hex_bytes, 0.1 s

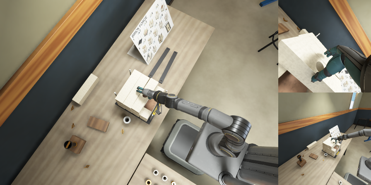R 32 1024 276, -22 96 19, -82 -29 49, 79, tips 13 -6 104, 18 85 105, 3 86 105. Base. Camera 1243, 0 96 27, 100 0 0

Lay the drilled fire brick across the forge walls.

8058647F0800800800035800800800800800800800800800800800800
